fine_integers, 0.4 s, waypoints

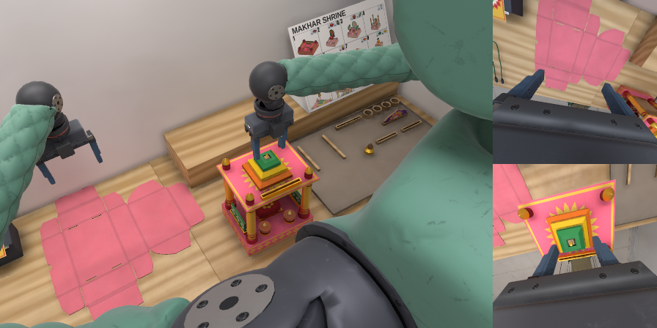R 583 -129 312, 0 -1 -100, -8 -100 1, 65. L 809 304 317, 0 0 -100, 0 -100 0, 110. Base. Camera 7 294 1043, 57 -35 -74, -56 -83 -4
58257,-12906,31198,31329,-1265,-18,6472,80905,30367,31732,31405,4,-43,11000,0,0,0

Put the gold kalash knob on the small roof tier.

58549,-20900,31444,31290,1784,-113,4772,80834,30276,31807,31417,6,-30,11000,-6,-13,-3
